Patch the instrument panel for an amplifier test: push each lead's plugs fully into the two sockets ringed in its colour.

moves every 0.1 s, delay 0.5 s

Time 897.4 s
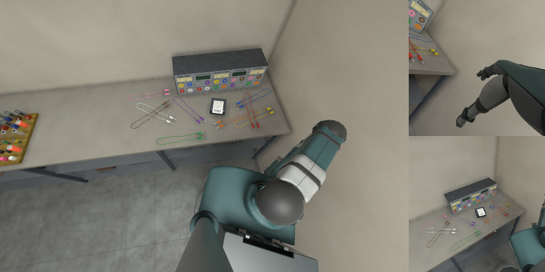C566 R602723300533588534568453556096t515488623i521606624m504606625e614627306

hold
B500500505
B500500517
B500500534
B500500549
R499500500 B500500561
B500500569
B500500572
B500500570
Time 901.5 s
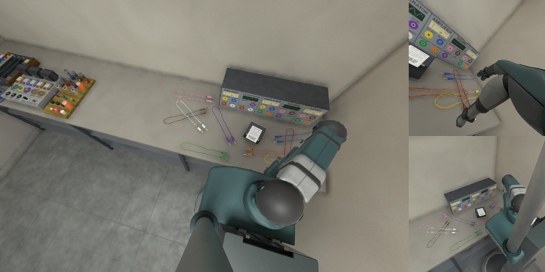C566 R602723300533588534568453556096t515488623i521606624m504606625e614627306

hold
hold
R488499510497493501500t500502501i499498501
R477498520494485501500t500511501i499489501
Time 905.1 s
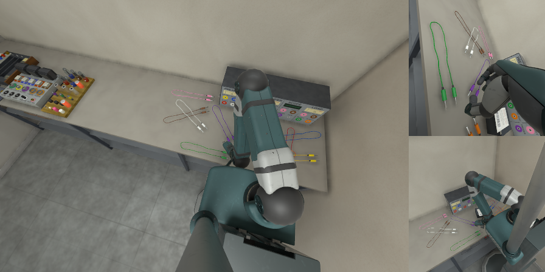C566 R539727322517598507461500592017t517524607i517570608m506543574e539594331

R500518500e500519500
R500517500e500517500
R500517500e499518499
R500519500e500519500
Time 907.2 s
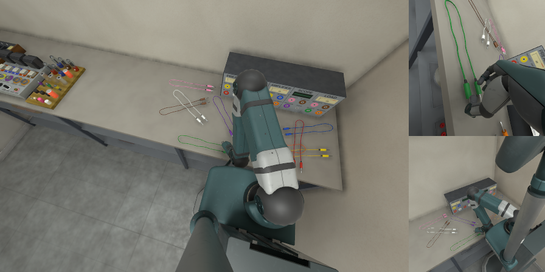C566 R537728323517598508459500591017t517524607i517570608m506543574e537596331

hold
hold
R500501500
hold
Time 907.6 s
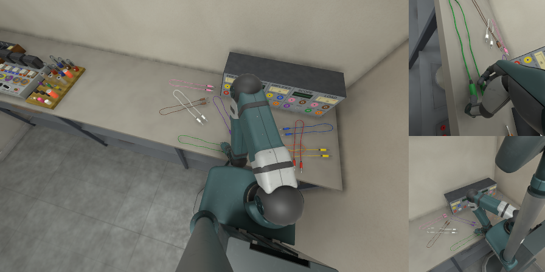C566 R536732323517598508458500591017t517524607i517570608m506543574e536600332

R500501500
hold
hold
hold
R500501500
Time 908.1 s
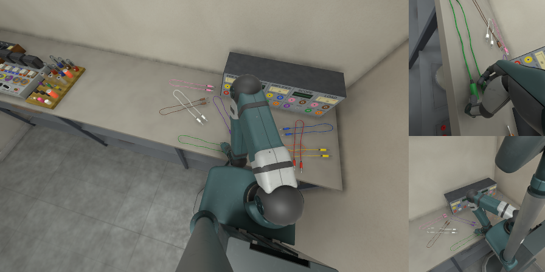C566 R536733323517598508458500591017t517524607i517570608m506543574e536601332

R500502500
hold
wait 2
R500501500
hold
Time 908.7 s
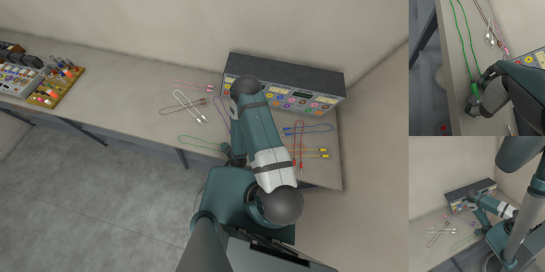C566 R536733323517598508458500591017t517524607i517570608m506543574e536601332

R500501500
hold
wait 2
R500501500
R500502500
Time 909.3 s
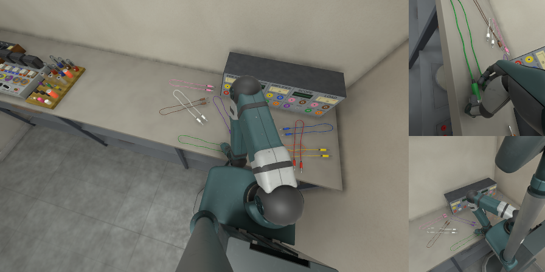C566 R536734323517598508458500591017t517524607i517570608m506543574e536602332

hold
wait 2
R501501499
hold
R500501500
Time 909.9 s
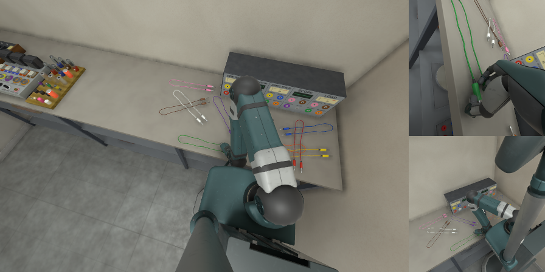C566 R536734323517598508458500591017t517524607i517570608m506543574e536602332

hold
hold
Rt500505500i500495501
hold
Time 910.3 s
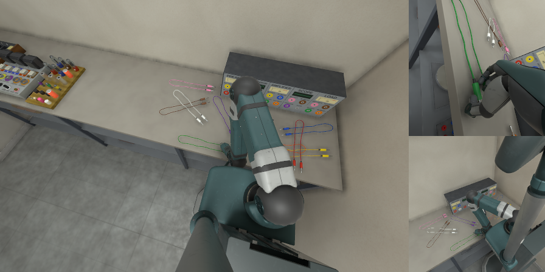C566 R537735323517598508458500591017t517524607i517570607m506543574e536603332

hold
Ri501495500
Rt500501500i500495500
Rt500502500
Rt500503500i500499500
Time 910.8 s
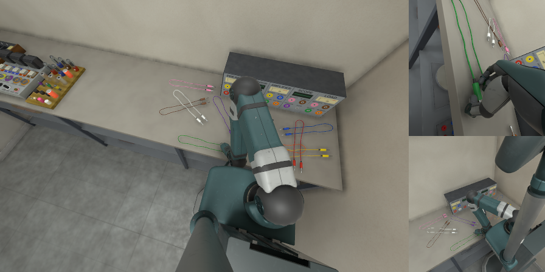C566 R536735323517598508458500591016t517525607i517569607m506543574e536603332

Rt501508496i502491496m500500498
Rt502517490i504482489m500500497
Rt503520488i505480487m500500497
Rt502515492i503486492m500500497
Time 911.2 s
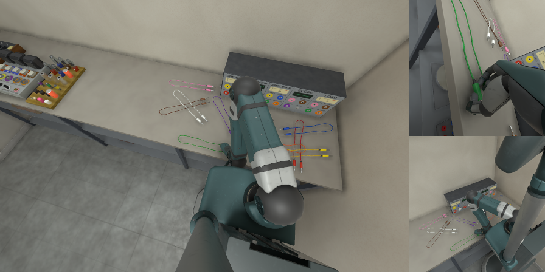C566 R536735323517598508458500591009t517529607i518563608m506543574e536603332

R500499500t502512495i502488495m500500497
R500499500500499500500t501508497i501491497m500500497
R499499497502494497500t501504499i501495499m500500497
R498499494504489494500t501500500i500499500m500500497
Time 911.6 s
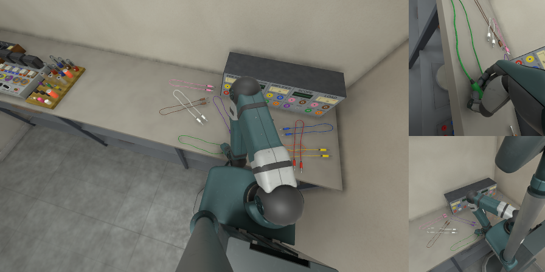C566 R536735323517598508458500591002t517534605i519558605m506543572e536603332

R498499493505486492500t500499500m500500497
R498500494505486491500t500498500i500499500
R498500495506486492500i500498499m500501499
R498500495507487492500m500501501
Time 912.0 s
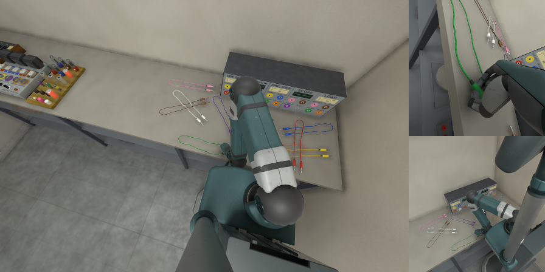C566 R536735323518598509457500590002t517534606i518558607m506543568e535603332

R499500496508487492500t500502499m500500502
R499500497508488492500m500500503
R499500498509488492500i500498500
R500500498509489492500t499500500m500500502
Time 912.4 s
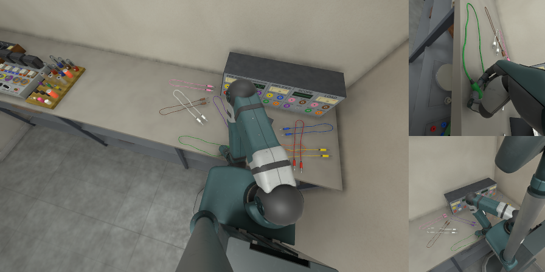C566 R536734321525595518442500581004t518532606i518560608m506543565e533606332

R500500499506493495500m500500502
Rm500500502
Rm500500502
Rm500500502
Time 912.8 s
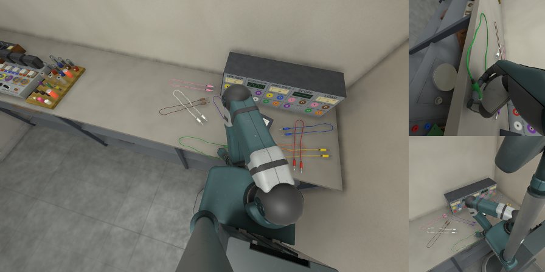C566 R536734320532589534428499569004t518532606i518560608m506544567e530611332

Rt500501500
R500501500t501504499i501495498
Rt501506497i502493496m500500497
Rt501508497i502492496
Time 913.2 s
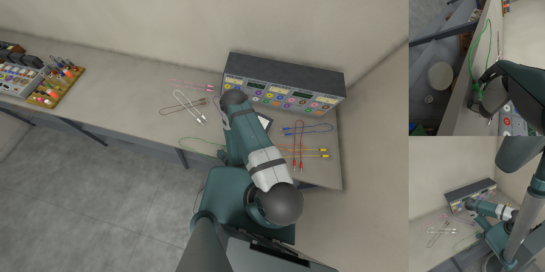C566 R536734320534583545421499561005t517532606i518560608m506544569e529616331

Rt501509496i502491495m500500497
Rt501507497i501493497m500500497
Rt501509496i501492496m500500497
Rt501508496i500493496m500500497
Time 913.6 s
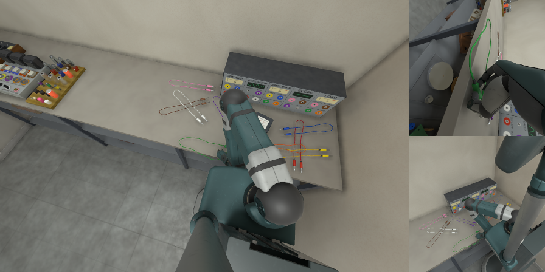C566 R535734320534583545421499561004t518532607i518559608m506543571e529616331

Rt501509495i501491495m500500497
Rt501507497i501494497m500501498
hold
Rt501506497m500501499
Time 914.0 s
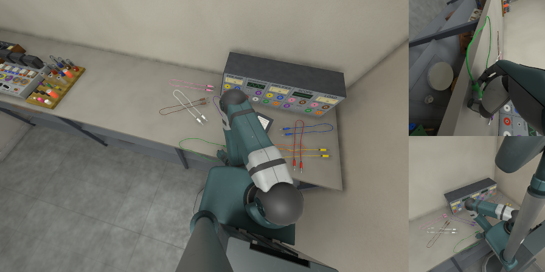C566 R535734320534583544421499561003t518533606i520558607m506544567e528616331

Rt501508496i501492496
R500495501t501506497i500493497
R500488502
R501481503
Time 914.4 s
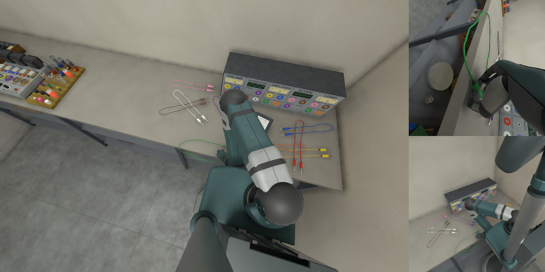C566 R535734320534583544421499561003t518533606i519558607m506544564e528616331

R503478504500501499500
R510476509499502497500
R517475515497502494500
R526475522496504492500
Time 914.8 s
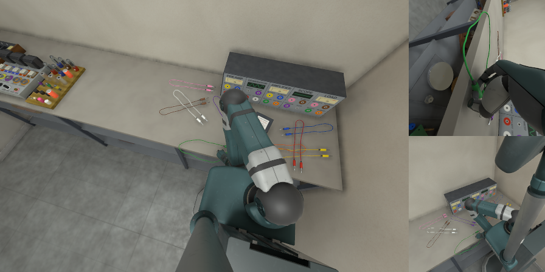C566 R535733320534583544421499561003t518533606i519558607m506545563e528615331

R534475526496504491500
R540476527495505490500
R543479525494505491500t501507496i501493496
R547482519493505491500t501509495i502491495
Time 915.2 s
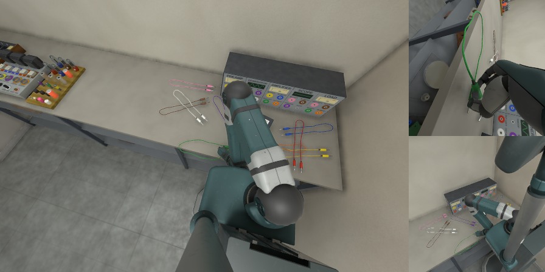C566 R537724322536583543422501562003t518533606i518558607m506545563e531604331

R551486511493506492500t501511494i502490494
R554491503493506492500t502512493i503488493
R555495497492506493500t502514492i503487492
R554498501492505494500t502515492i501485491
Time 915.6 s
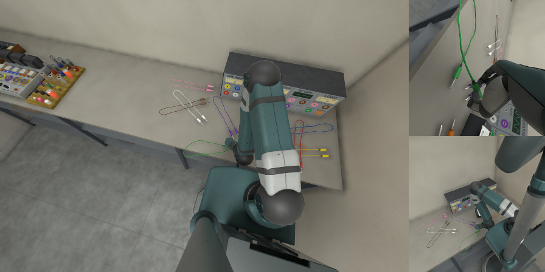C566 R550714332549580536426515566003t518533606i518558607m506545563e546583329

R552500510492503494500
R543501525491498495500
R533500539491493495500
R522499548492489496500
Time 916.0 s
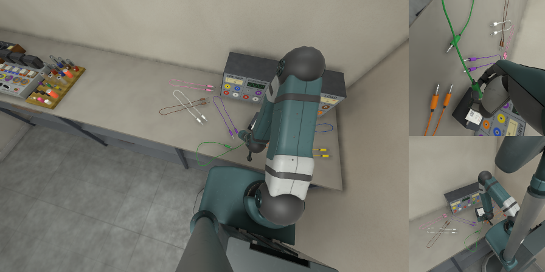C566 R571708337560576524435530569003t518534606i520558607m506545563e562570322

R515500552492488496500
R512500553492487496500
R511500553492486497500
R511500553492486497500
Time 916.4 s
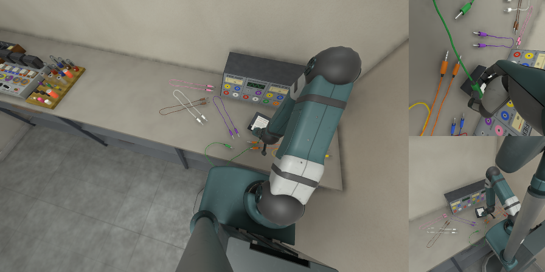C566 R592708341567573513440544567002t517534606i519558607m506545563e575566317

R510501553492487497500
R510505552493487497500
R511511550493487497500
R509523541493488498500
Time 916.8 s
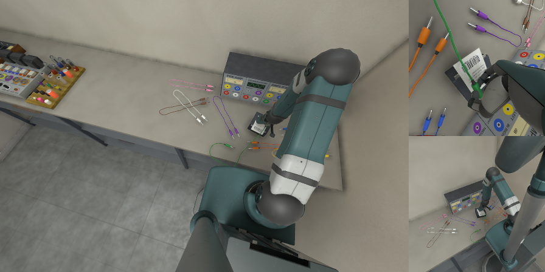C566 R600707365569570517432556547002t517534606i519558607m506545563e575570319

R506532531494489498500
R504532519497493499500
R502526511499497499500
R501515504
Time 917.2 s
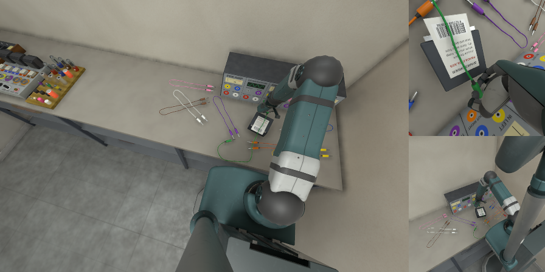C566 R605708385568570521427562529002t517534606i519558607m506545563e575578323

hold
Rt503513493i502487492
Rt503509496i501491495m500501499
Rt502505498i500494497
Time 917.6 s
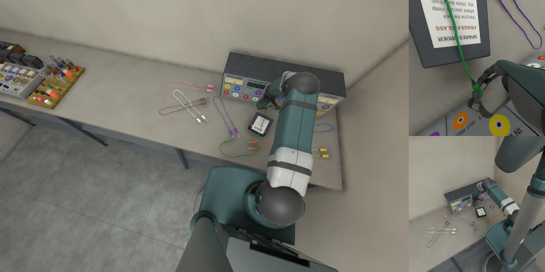C566 R608720398566571525426566512002t517534606i519558607m506545563e577597329

R500499501
R500498503499502501500
R500497504499504502500t501506497
R500498505499503501500
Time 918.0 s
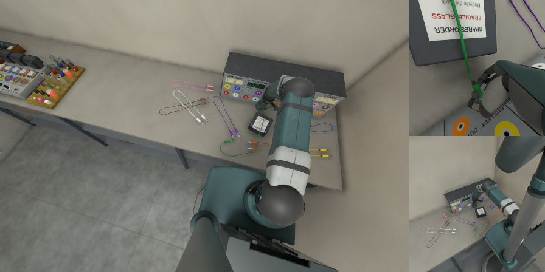C566 R608724400566570525426566511002t517534606i519558607m506545563e577601330

R501500505
R501500505
R501500504
R501500503
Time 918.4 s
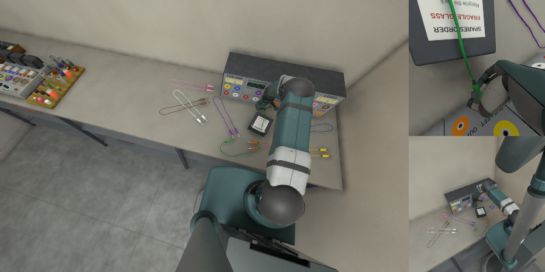C566 R608723401566571524425565512004t519533606i518558607m506546562e577602330

R501500502t500508496i501492496m500499501
Rt500510495i502490495
Rt500511495i502489494
R501500500t501514493i503487492
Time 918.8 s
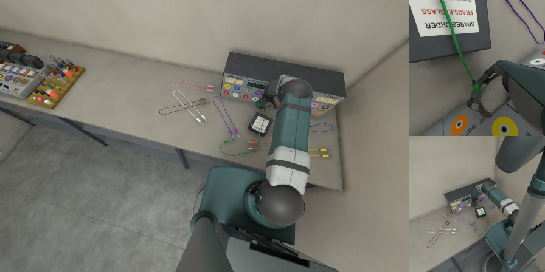C566 R608723402566572522425565513004t519533606i518558607m506546562e577604330

R500500495t501515492i503485491
R498500491
R498500492t500511495i502489494
Rt500506497i501493496m500501499
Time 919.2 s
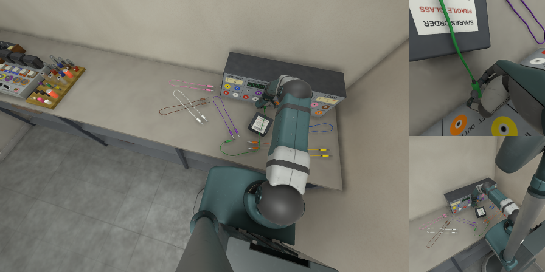C566 R608723403566572522425565513003t520534606i518558607m506545563e577604330

Rt500506498i501494497
hold
R500500501501500500500
R499500503503498499500
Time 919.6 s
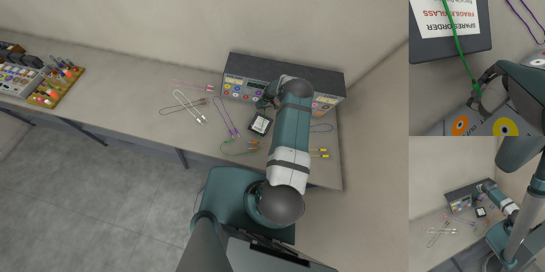C566 R608723401566572522425565513003t520534606i519558607m506545563e577602330

R498501505504497498500
R499501506504498498500
R500501505
R501500505500500500500
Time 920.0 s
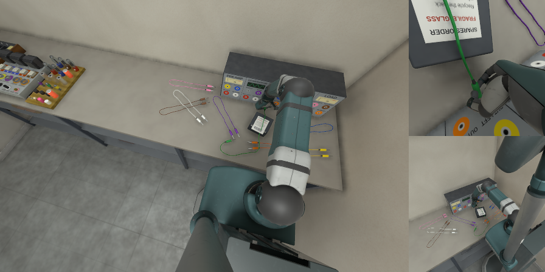C566 R607723400566572522425565513004t519534606i518558607m506546562e577602330

R502500505
hold
hold
R500500501500499500500
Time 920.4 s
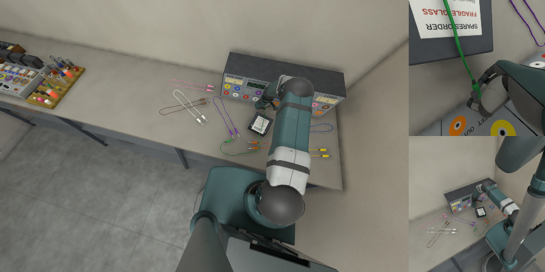C566 R607723402567569527426566514004t519533606i518558607m506546562e576602330

R502500502500497499500t500508496i502492495m500499501
R503500504499494498500
R504500505499494498500
R504500506499496499500
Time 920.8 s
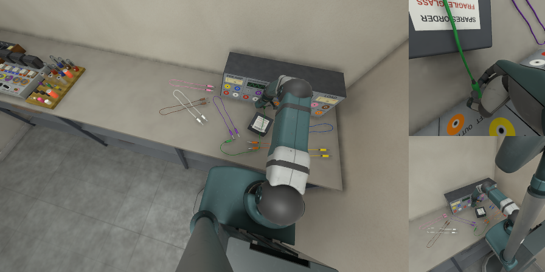C566 R608723404567569527426566514004t519533606i518558607m506546562e576603330

R503500507t499509496i501491495
R502500507t499511495i501489494
R502500505t500513494i502487493
R501500503t500515492i503485491
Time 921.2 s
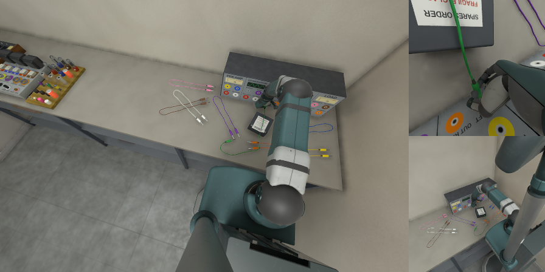C566 R608723405567568530427567511003t519534606i519558607m506545563e576604330

Rt501517491i504484490
Rt501519489i504482488
Rt501515493i503486492
R501499501t500505498i501495498
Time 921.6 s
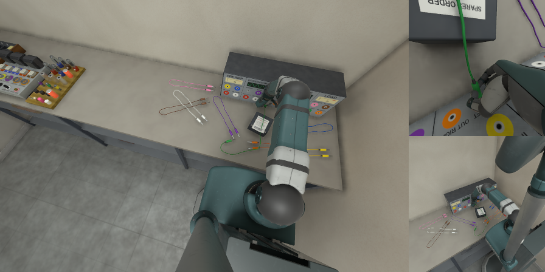C566 R609723407566568531427568507003t519534606i518558607m506545563e577606331

R500499500t500499500i500501500
Rt500497500i500503500
R500500499
R499500496
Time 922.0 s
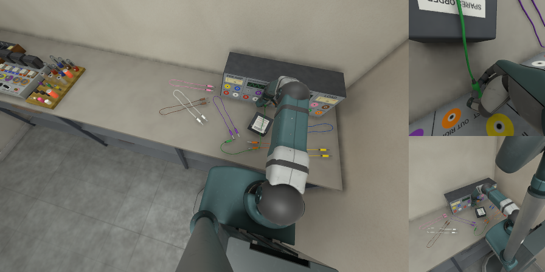C566 R609723407566568531427568507003t519534606i518558607m506545563e577606331

R498500493500501500500
R497500491t500501500
R496499490500501500500t499501500i500501500m500499505
R496499491500501500500m500499506
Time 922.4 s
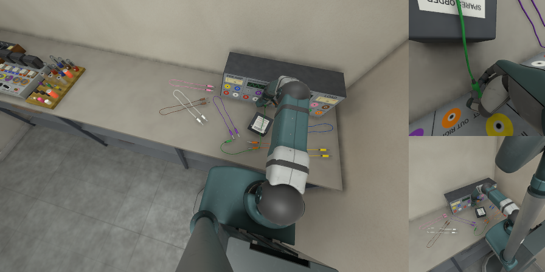C566 R609723407566568531427568507005t519532606i518560607m506545563e577606331

R497500492500502501500t499500500
R498500495
Rm500500503
Ri499501500m500500504
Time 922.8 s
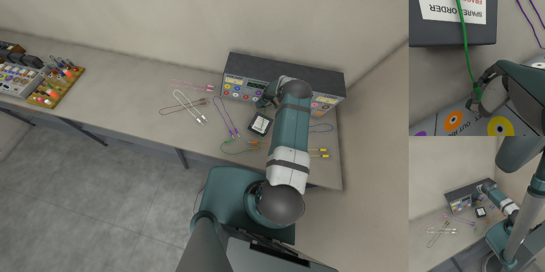C566 R608723404566568531427568508007t519531606i518561607m506545563e576604330

Rt499500500m500500504
Rt499505500i500496500m500500504
hold
Rt500503500
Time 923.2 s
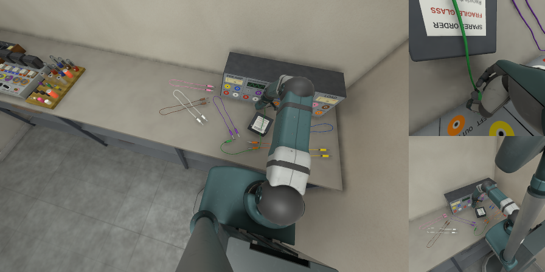C566 R607723401567568530427567510006t518531606i518562607m506544569e576601330

Rt500498500i501496501
Ri501496501
Ri501495500
Ri500495500
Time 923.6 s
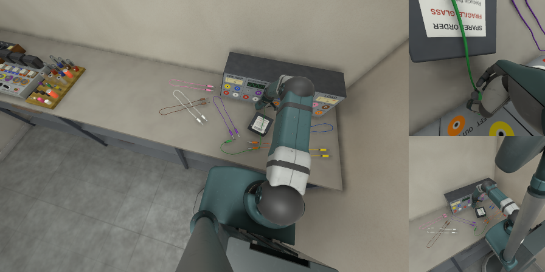C566 R607723401567569530427567510004t518533606i518561607m506543574e576601330

Rt500503499i500497498m500500499
Rt501509496i501494496m500500497
Rt500510496i501494495
Rm500500497
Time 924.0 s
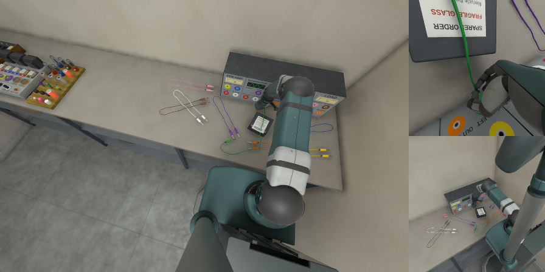C566 R607723401567569530427567510002t518532607i519556608m506543574e576601330

R501500503t500505498i501495498m500500497
R502500506t500505498m500500497
R503499509t500506498m500500497
R504499511t499507497i501493496m500500497
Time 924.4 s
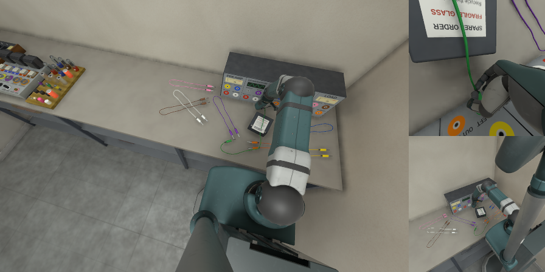C566 R607723401567569530427567510000t519535606i519553607m506544573e576601330

R504499512t499508496i502492495m500500497
R504499512t499510496i502490495m500500497
R504499512t499511495i501489494m500500497
R504499511t499512494
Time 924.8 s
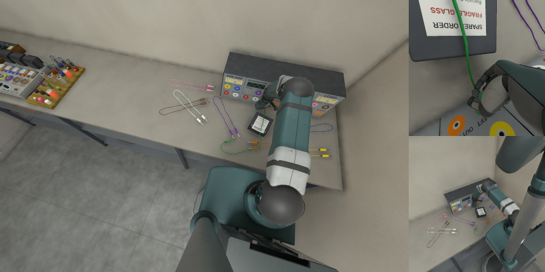C566 R607723402566569529426567510000t519536605i519553607m507544570e576602330

R503499511i501488493m500501498
hold
R503498511t499511495
hold
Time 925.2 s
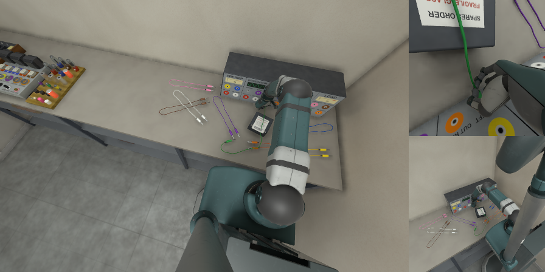C566 R608723404566569529426567510000t521536605i523552607m507544566e576604331

Ri502489494
R502497508t498507497i501495497m500500502
R501497504t497498500i499505500m500499507
R500498502t497492503i498513501m500500508
